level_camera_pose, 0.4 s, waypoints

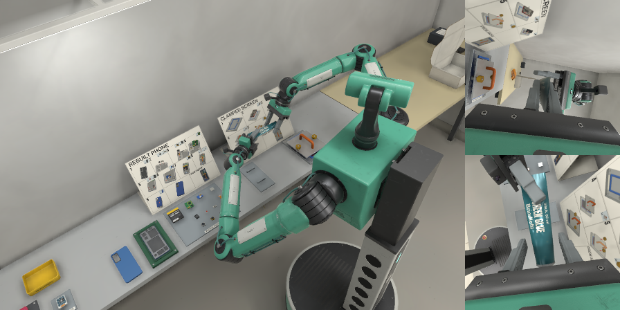R 79 1107 1264, -42 87 -26, -52 0 85, 56. L 11 1104 1226, 54 -4 84, -5 -100 -2, 10. Base. Camera 1357, -7 71 70, 100 9 0
R520777566458587474448500585056 L503776557554496584495400498010 B500500500

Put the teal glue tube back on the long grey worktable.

R520777566458587474448501585042 L503776557554496584495400498008
